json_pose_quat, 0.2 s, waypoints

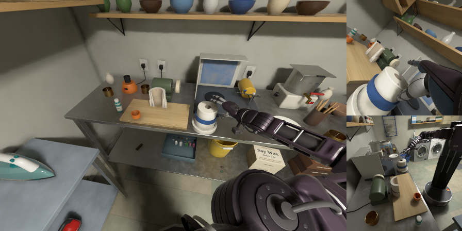R 322 -519 159, 54 -14 -83, 81 -21 55, 81, tips 7 22 107, 26 112 90, 6 126 88, -9 36 47, -18 35 43. Base. Head -40 43. Camera 112 -57 573, 56 -47 -68, -64 -77 0
{"arm": {"position": [0.322, -0.519, 0.159], "rotation": [0.229, 0.757, 0.587, 0.177], "gripper": 0.081, "thumb": [0.007, 0.022, 0.107], "index": [0.026, 0.112, 0.090], "middle": [0.006, 0.126, 0.088], "ring": [-0.009, 0.036, 0.047], "little": [-0.018, 0.035, 0.043]}, "base": [0.000, 0.000, 0.000], "head": [-0.699, 0.751]}

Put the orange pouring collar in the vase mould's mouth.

{"arm": {"position": [0.323, -0.518, 0.182], "rotation": [0.218, 0.760, 0.590, 0.167], "index": [0.022, 0.115, 0.088], "middle": [0.004, 0.126, 0.088], "little": [-0.018, 0.034, 0.044]}}
